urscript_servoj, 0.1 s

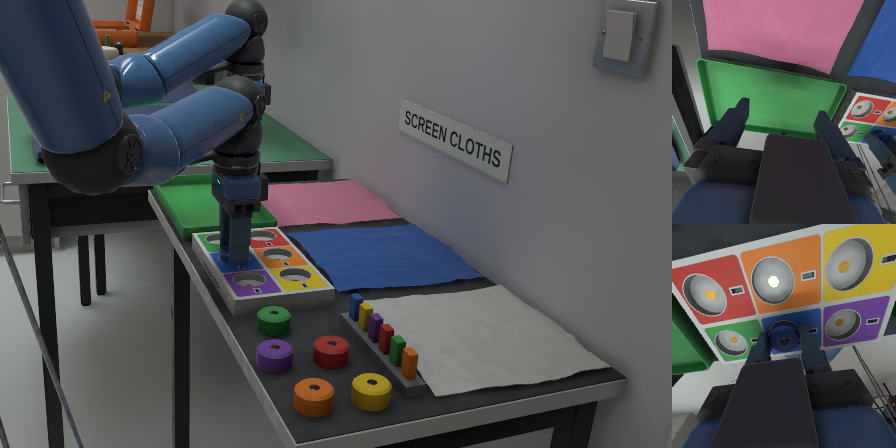R joints -47 20 76 0 -96 46, 407 138 42, 0 0 -100, 1 -100 0, 42. L joints 25 18 95 0 -114 -25, 492 407 130, 0 0 -100, 0 -100 0, 94. Torso joints 670. Base. Camera 126 -883 472, 38 86 -34, 92 -38 7
servoj([-0.8257, 0.3569, 1.3266, -0.0025, -1.6819, 0.8108]) # right
rq_move(140) # right
servoj([0.4347, 0.3165, 1.6649, -0.0001, -1.9818, -0.4347]) # left
rq_move(0) # left
set_torso([0.670])
set_base([0.000, 0.000, 0.0000])

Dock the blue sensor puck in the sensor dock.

servoj([-0.8250, 0.3556, 1.3253, -0.0021, -1.6802, 0.8102]) # right
rq_move(107) # right
servoj([0.4347, 0.3170, 1.6625, -0.0001, -1.9801, -0.4347]) # left
